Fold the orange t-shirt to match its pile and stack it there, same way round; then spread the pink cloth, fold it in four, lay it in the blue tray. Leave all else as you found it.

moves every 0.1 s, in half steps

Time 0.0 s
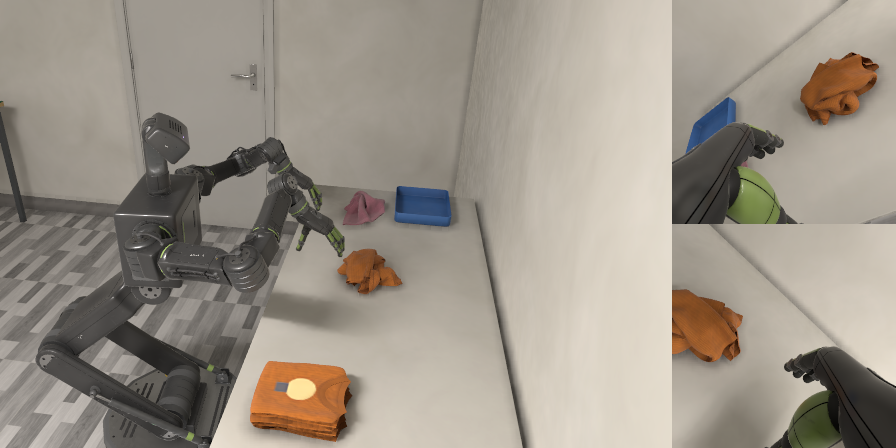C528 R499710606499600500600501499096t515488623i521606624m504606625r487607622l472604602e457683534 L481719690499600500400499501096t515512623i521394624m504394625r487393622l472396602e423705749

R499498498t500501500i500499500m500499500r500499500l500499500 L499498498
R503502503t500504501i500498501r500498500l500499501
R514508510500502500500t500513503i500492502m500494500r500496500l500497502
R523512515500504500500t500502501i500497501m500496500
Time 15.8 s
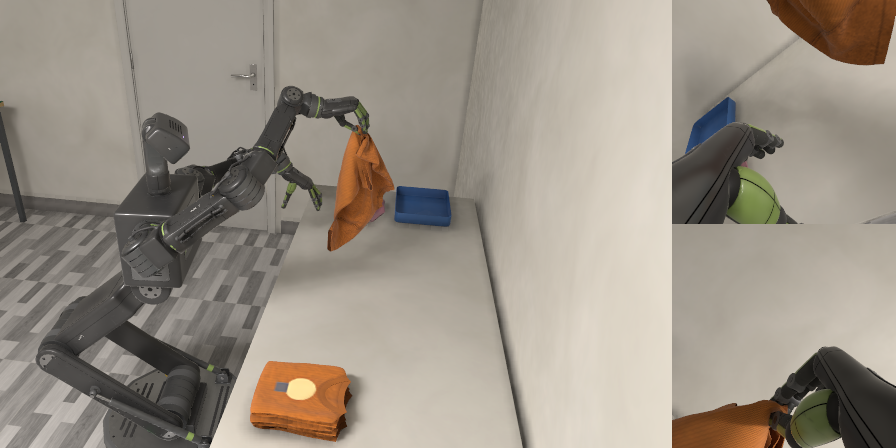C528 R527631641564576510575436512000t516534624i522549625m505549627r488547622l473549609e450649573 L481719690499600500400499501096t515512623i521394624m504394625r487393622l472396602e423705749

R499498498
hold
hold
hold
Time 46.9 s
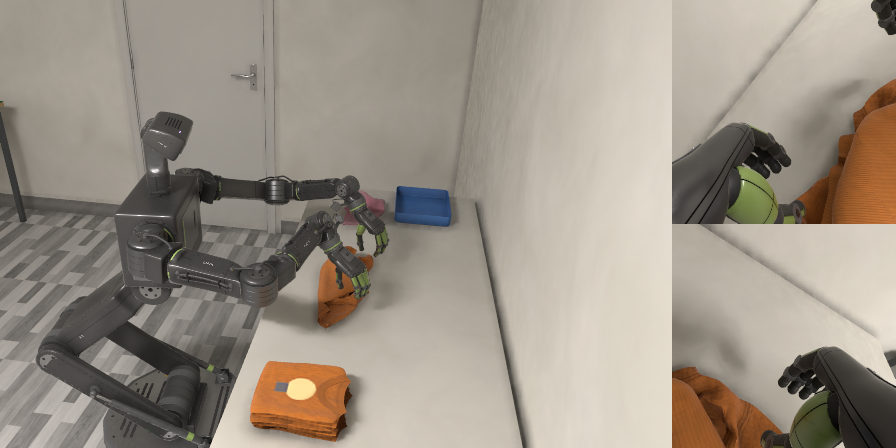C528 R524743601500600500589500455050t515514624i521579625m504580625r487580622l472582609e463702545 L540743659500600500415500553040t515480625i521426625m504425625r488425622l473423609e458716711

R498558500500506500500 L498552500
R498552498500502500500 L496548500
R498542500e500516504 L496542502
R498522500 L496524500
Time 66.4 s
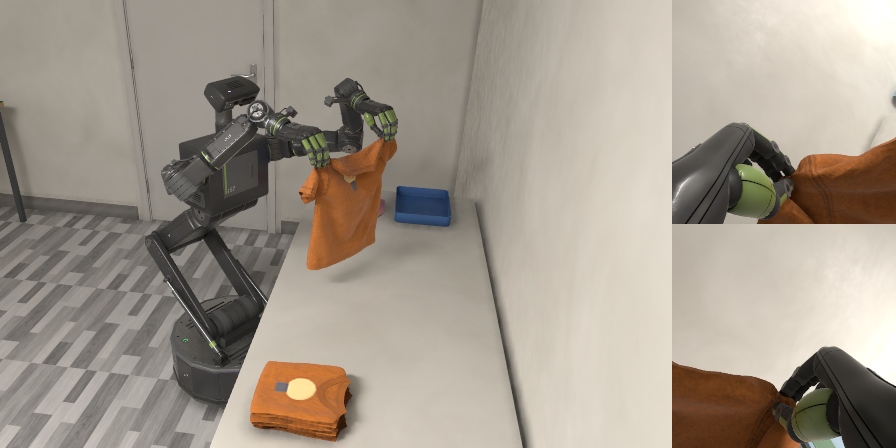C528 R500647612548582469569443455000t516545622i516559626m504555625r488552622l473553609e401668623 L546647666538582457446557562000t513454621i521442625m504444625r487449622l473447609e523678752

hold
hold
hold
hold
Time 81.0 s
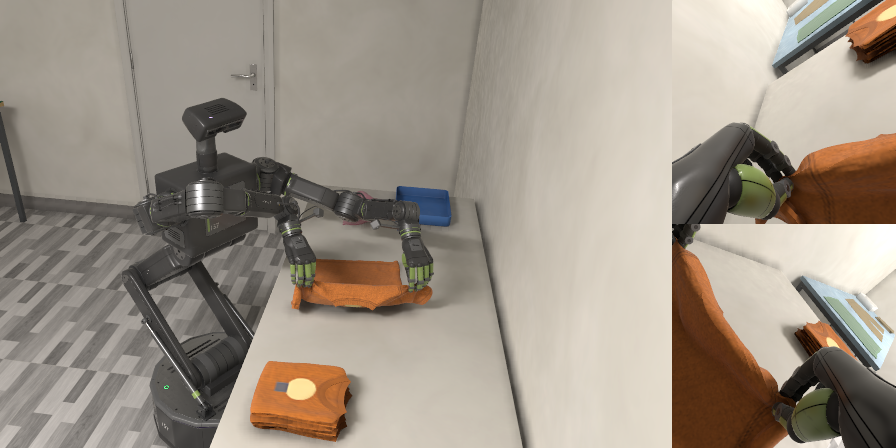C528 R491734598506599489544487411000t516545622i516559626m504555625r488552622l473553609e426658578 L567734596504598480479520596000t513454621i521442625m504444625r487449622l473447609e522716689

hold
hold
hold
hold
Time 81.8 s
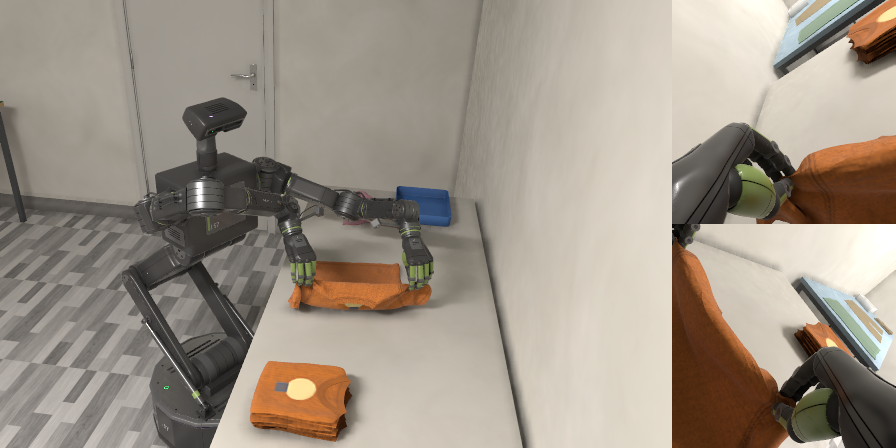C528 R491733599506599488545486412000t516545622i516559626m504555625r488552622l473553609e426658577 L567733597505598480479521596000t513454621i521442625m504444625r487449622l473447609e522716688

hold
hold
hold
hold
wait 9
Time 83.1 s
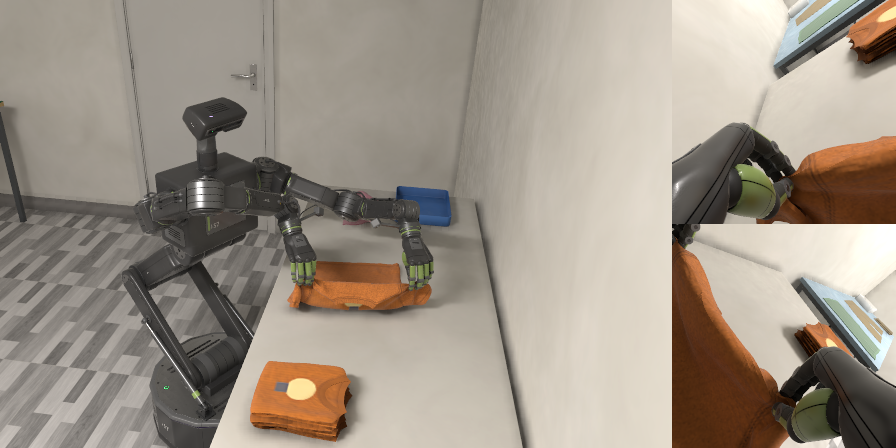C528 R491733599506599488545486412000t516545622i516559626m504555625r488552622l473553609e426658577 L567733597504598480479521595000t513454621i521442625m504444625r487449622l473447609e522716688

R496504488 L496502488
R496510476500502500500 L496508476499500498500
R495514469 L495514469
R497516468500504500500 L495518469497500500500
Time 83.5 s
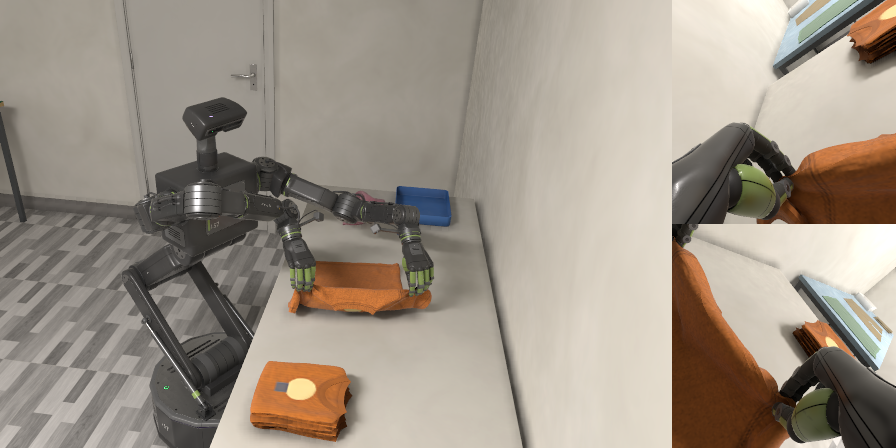C528 R491735594506599488544486411000t516545622i516559626m504555625r488552622l473553609e425660575 L567735593505598479479521595000t513454621i521442625m504444625r487449622l473447609e521716685

R497520471 L495520472
R496524476500502500500 L497524478497500500500
R496526483500502500500 L496526483
R498528490 L498526490498498497500
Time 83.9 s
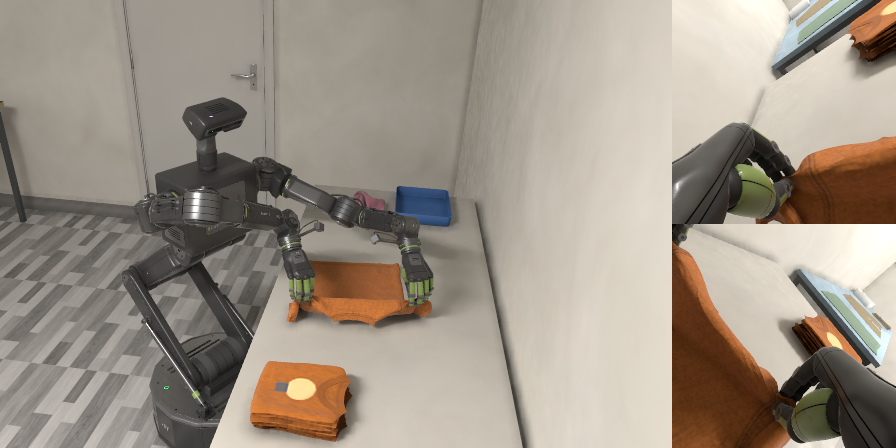C528 R490742589505599488542487410000t516545622i516559626m504555625r488552622l473553609e425663572 L567742587505597477479523595000t513454621i521442625m504444625r487449622l473447609e519718681

R498532497499502498500e510526493 L498530497499498498500
R497532500e511540488 L497532500
R497534500 L497532500
R498532497 L496530498
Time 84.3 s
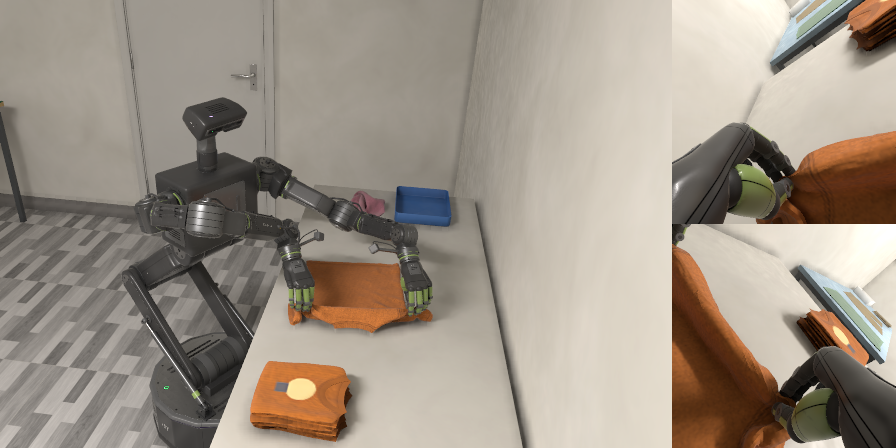C528 R490749588506599487541486410000t516545622i516559626m504555625r488552622l473553609e427670570 L567749587505597477478524595000t513454621i521442625m504444625r487449622l473447609e518721681

R497530500e505532489 L497530500
R498524501e505544487 L498524501
R497514500 L498514501
L497502500
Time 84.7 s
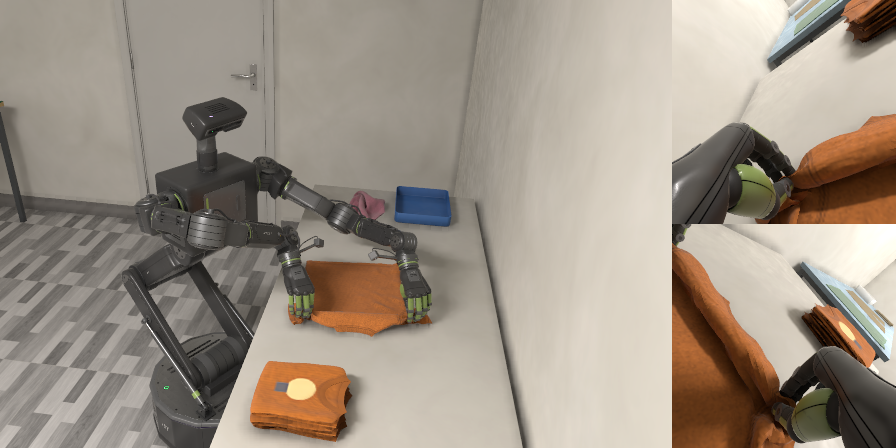C528 R490754588506599487541486410000t516545622i516559626m504555625r488552622l473553609e428677568 L567754587505597477478524595000t513454621i521442625m504444625r487449622l473447609e517724681

hold
R498498501
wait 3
Lt506474486
Rt502518491i503484494m500498498r499505501l499505501 Lt505484492i499513495m501503498r500495501l499495501
Rt500494500i504501499m500508500r500511500l498516501 Lt503508501i500496499m500491500r500489500l498486501
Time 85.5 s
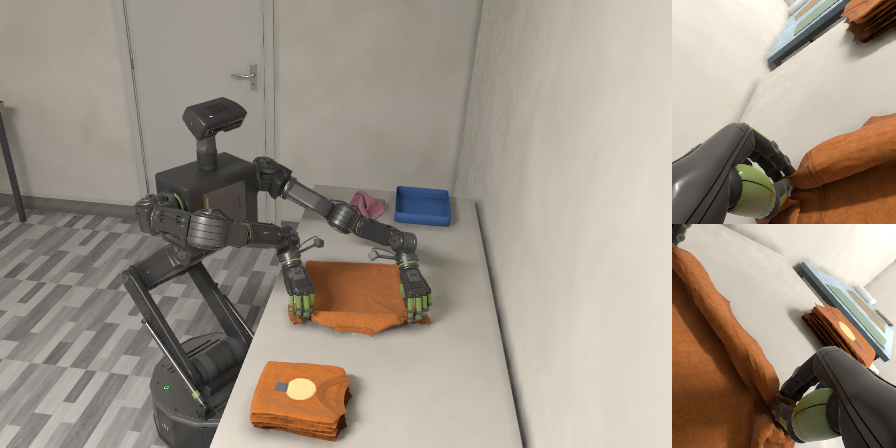C528 R490754588506599487541486410000t516544622i517559626m504556625r487553622l473554609e428677568 L567754587506597477478524595000t513454621i521442625m504443625r487448622l473446609e517724681

Rt499475502i503514500m500515501r500523501l499519501 Lt502527503i500483500m500484500r500479500l499478500
Rt498471502i503518499m500520501r501517500l501519499 Lt502531503i499480500l500481499
Rt499477502i502516500r501509499 Lt500523502m500487500r501490500
Rt500491500i501507500r500506499l501507499 Lt500509500i500495500m500493500r500492500l501494499
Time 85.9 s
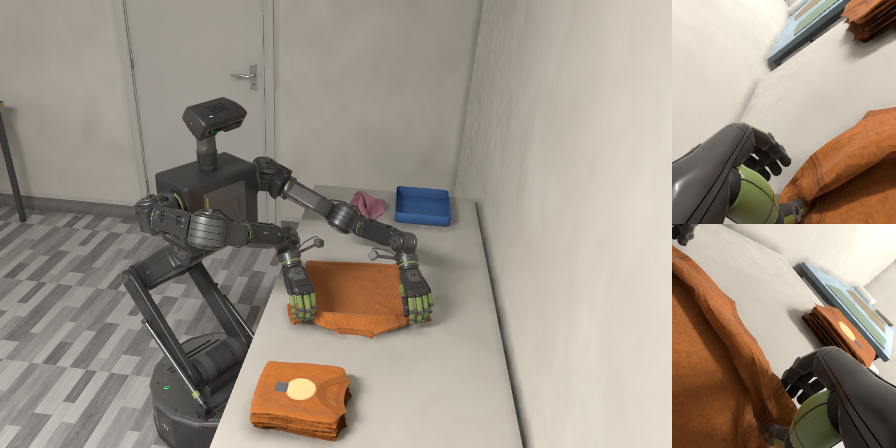C528 R490754588506599487541486410037t515521624i521574625m504573625r488572623l472575610e428677568 L567754587506597477478524595037t515479624i521425625m504428625r487429622l472425610e517724681

Rt500498500i500501500 Ll501497500
hold
hold
hold
hold
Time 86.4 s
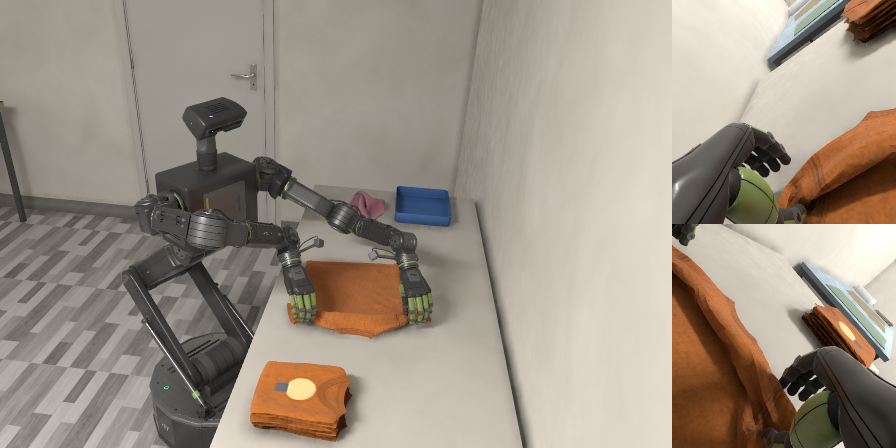C528 R490754588506599487541486410045t515517624i521577625m504577625r488577622l472579609e428677568 L567754587506597477478524595046t515484624i521423625m504423625r487422622l473421609e517724681

R497474500503498500500t500499500i500501500r500501500l500501500 L497472502i500499500m500499500l500499500
R498448497504494502500t500498500i500502500m500502500r500502500l500502500 L495446503501498502500t500501500i500498500m500498500r500498500l500498500
R497434495504492502500 L492432503503496500500
R497434495504492502500r500502500 L491434504504496502500t500502500
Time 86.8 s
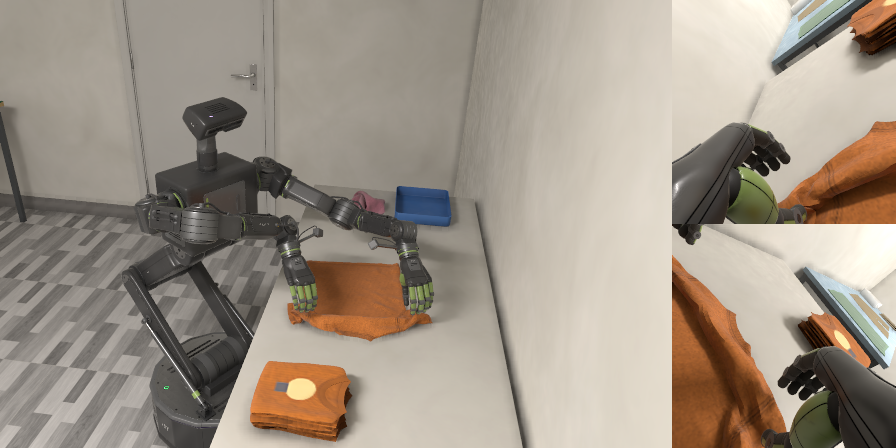C528 R490743588505599490545489412048t515515624i521579625m504579625r488579622l472581609e424672566 L566743587505597478476522595048t515484624i521421625m504421625r487421622l472419609e519720681

R497438492503490500500l500501500e466464490 L492438506504496502500i500499500l500499500
R496442488503486500500 L490442510506494501500
R493444486504484502500 L488444518507492503500
R486444483502484503500 L487442526507490503500
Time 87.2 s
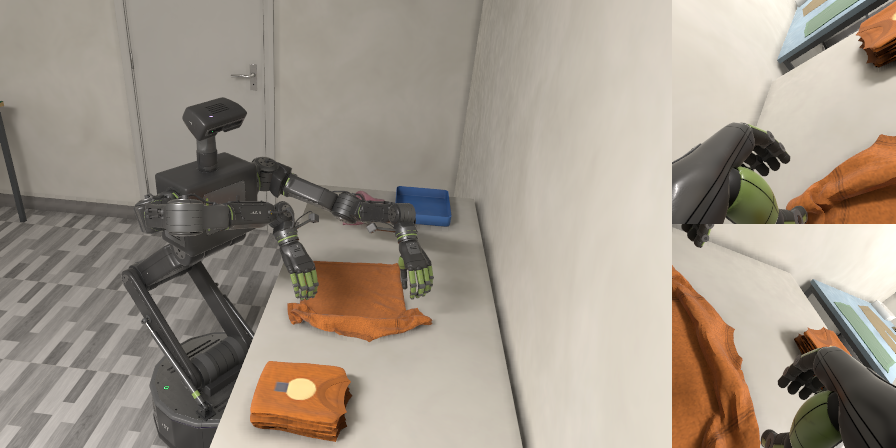C528 R490733585505600493553491416049t515515624i521579625m504579625r488580622l472582609e416666564 L565733590505598482472518594050t515486624i521421625m504421625r487421622l472418609e521714682

R480444478502484503500 L482442534507488503500
R475446471502482503500 L479444544507488503500
R470448467503482500500 L479446554507488503500e515480539
R467448462503482500500 L477448562505488504500e515482546
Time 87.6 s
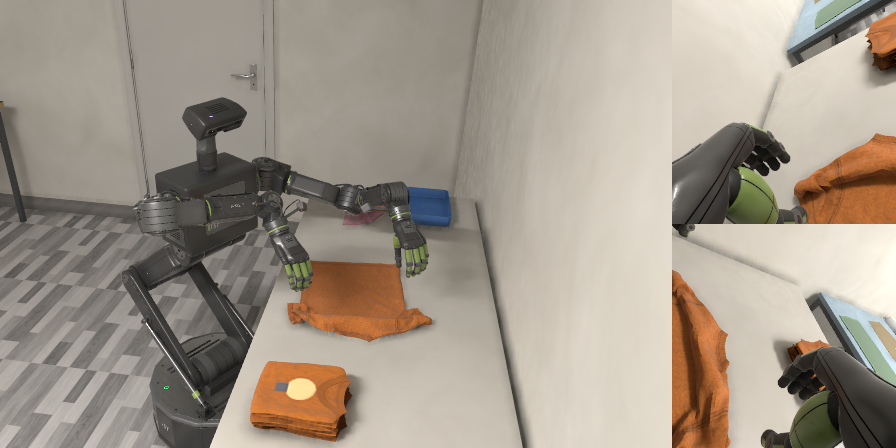C528 R484720578504600495565494424049t515515624i521579625m504579625r488580622l472582609e403663559 L561719601504599488462513592050t515486624i521421625m504421625r487421622l472418609e524710689

R459452458502482503500 L474452572506490505500e512486552
R455456453502482503500 L473456577508490504500
R451460451501482502500e421506482 L471460584507490503500
R449466448501482502500e421510484 L470466589507490503500
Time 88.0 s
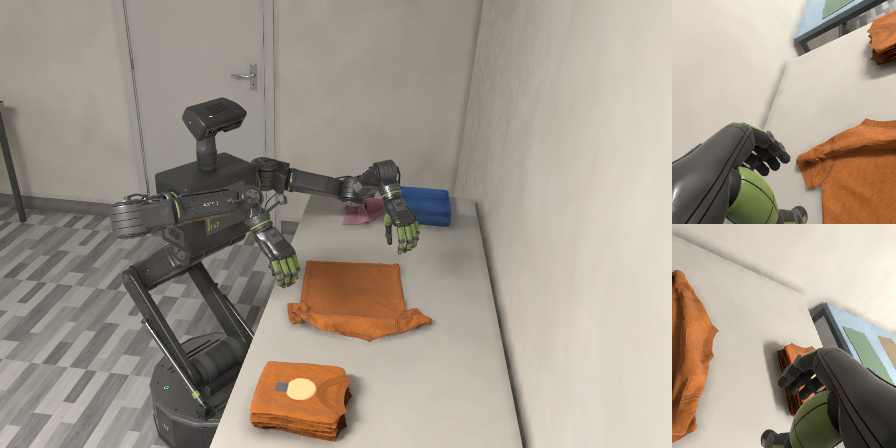C528 R474711568502600497575496434049t515515624i521579625m504579625r488580622l472582609e386663554 L555711619503600493454508589050t515486624i521421625m504421625r487421622l472418609e526708701

R447474449502484503500 L470472594508490504500
R447478449502484503500 L471476591506490505500
R448484446502486503500 L471482591505492504500
R449486448501488502500 L472488590507492503500
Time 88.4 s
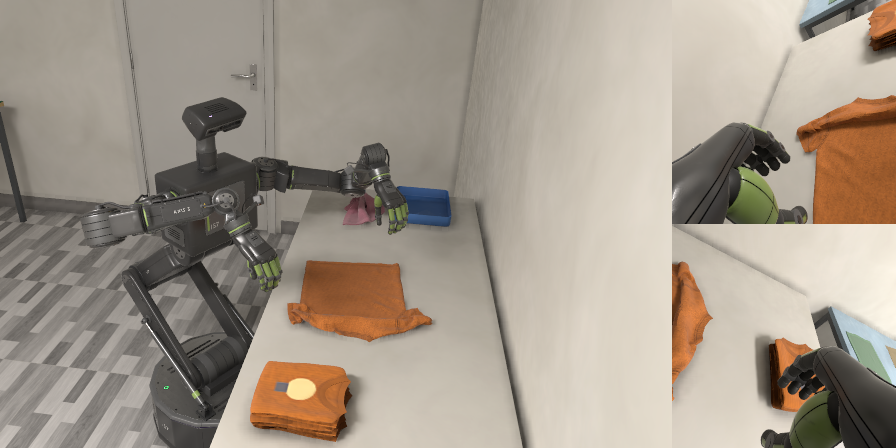C528 R464707558501600499582499442049t515515624i521579625m504579625r488580622l472582609e370668551 L549706636502600496448504586050t515486624i521421625m504421625r487421622l472418609e526707716

R452492453501488502500 L473492584507492503500
R457496459501488502500 L477494575504494502500
R474498477 L485498545
L493498515501500502500
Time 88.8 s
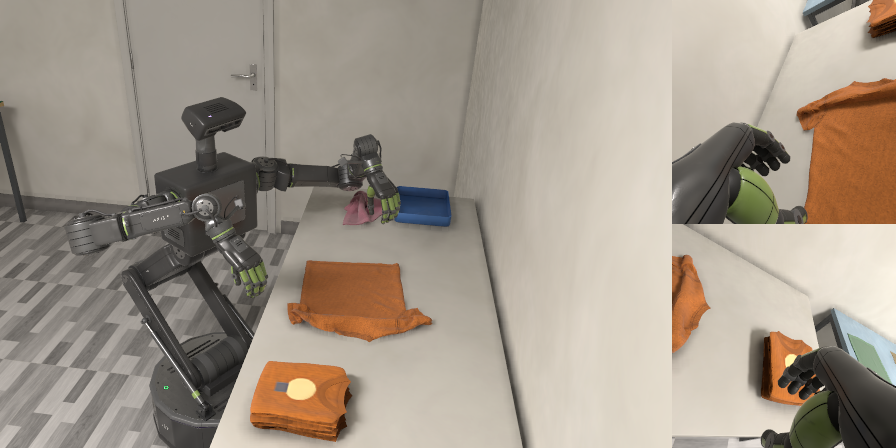C528 R456706549500600500586500449049t515515624i521579625m504579625r488580622l472582609e360673551 L544705652501600499444501583050t515486624i521421625m504421625r487421622l472418609e524706729

R500498500
hold
L500498500
hold
hold
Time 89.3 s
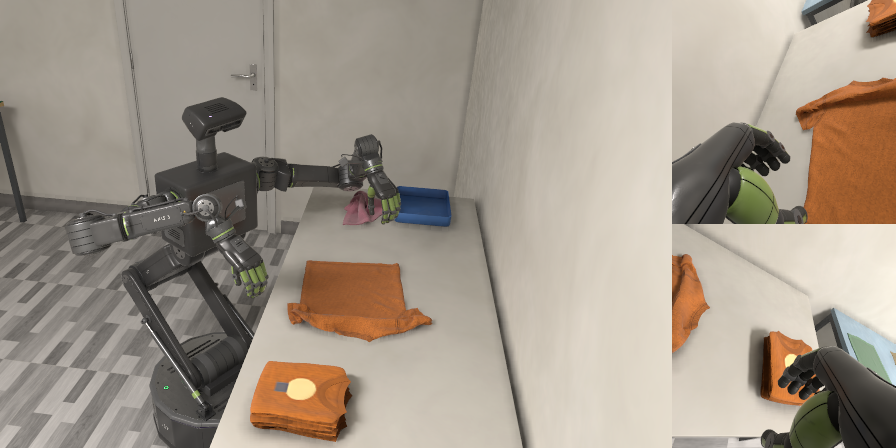C528 R456706549500600500586500449049t515515624i521579625m504579625r488580622l472582609e360673551 L545706652500600500445500583050t515486624i521421625m504421625r487421622l472418609e524706729

L498498501
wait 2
B500498503
B501494511
R498498501 B501487523
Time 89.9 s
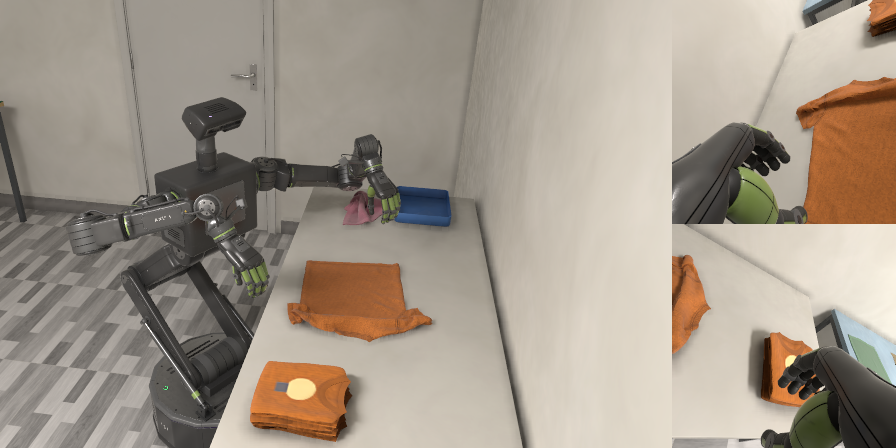C528 R457706549500600500586500450049t515515624i521579625m504579625r488580622l472582609e362673549 L545706653500600500443500582050t515486624i521421625m504421625r487421622l472418609e522706729

R497498499 B502480536
B503474547
B504469556
B504465564
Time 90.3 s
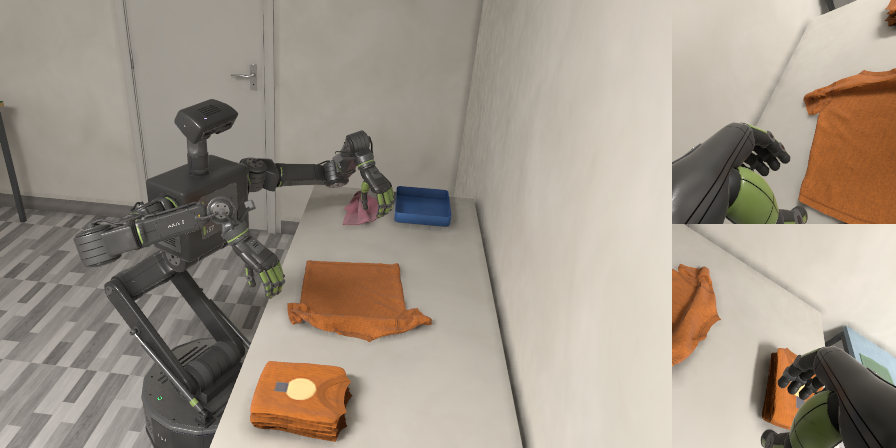C528 R468706549500600500592500462049t515515624i521579625m504579625r488580622l472582609e373673535 L540706663500600500433500574050t515486624i521421625m504421625r487421622l472418609e508706736

B505462570
B506460573
B506459575
B506459575
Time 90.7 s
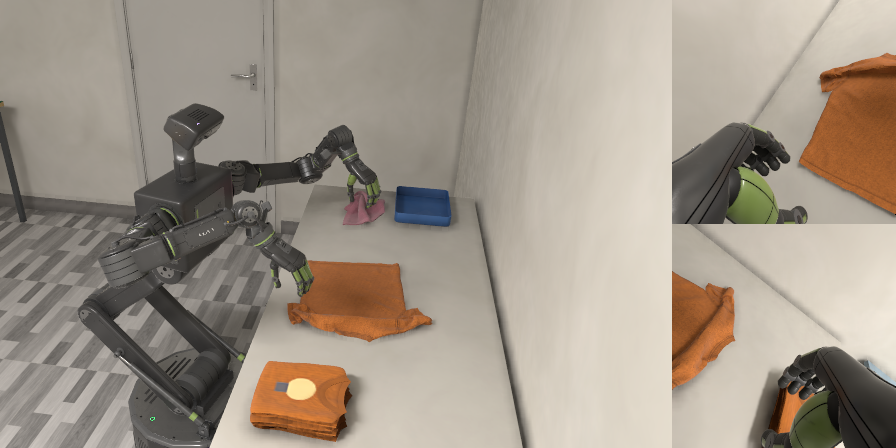C528 R482705550500600500598500481049t515515624i521579625m504579625r488580622l472582609e395673517 L531705676500600500420500560050t515486624i521421625m504421625r487421622l472418609e482706742

B506460572
B505463568
B504467562
B504471553
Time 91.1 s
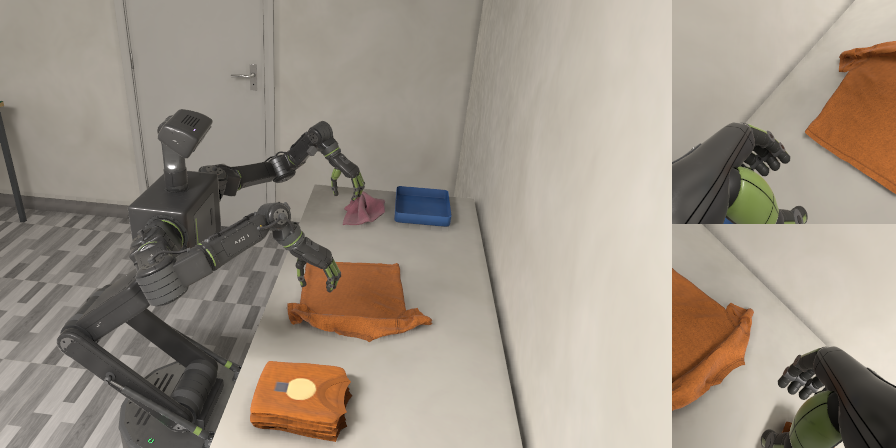C528 R498706555500600500600500502049t515515624i521579625m504579625r488580622l472582609e420673504 L519705688500600500409500541050t515486624i521421625m504421625r487421622l472418609e457706743

B503476542
B502483532
B501490520
R498496504500500500500 B500496508
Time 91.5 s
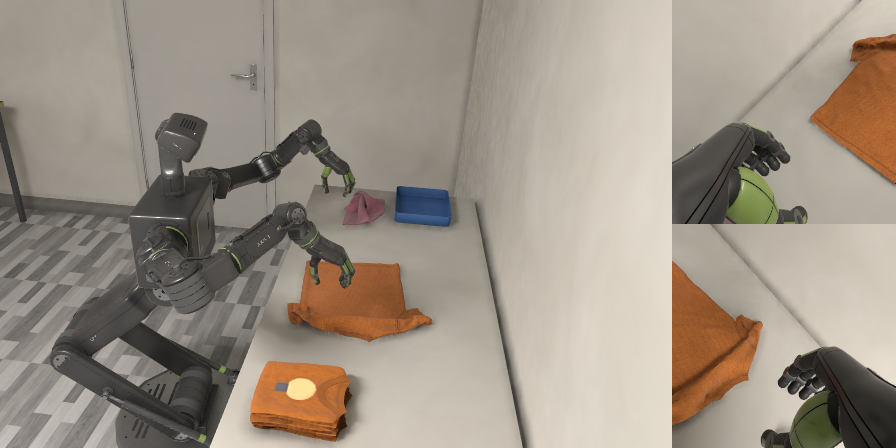C528 R507706559500600500599500515049t515515624i521579625m504579625r488580622l472582609e433673500 L511705694500600500404500529050t515486624i521421625m504421625r487421622l472418609e445706741

hold
hold
hold
hold
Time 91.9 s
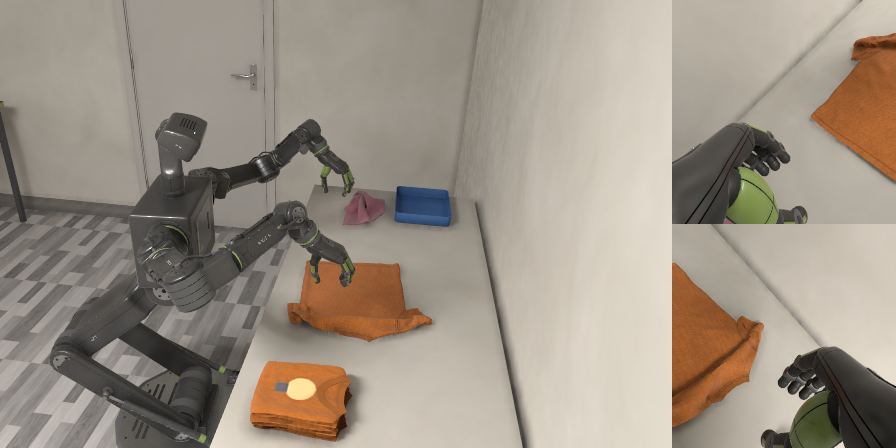C528 R507705560500600500599500515049t515515624i521579625m504579625r488580622l472582609e433673500 L510706695500600500404500529050t515486624i521421625m504421625r487421622l472418609e445706741

hold
E496508
E488528
E479549
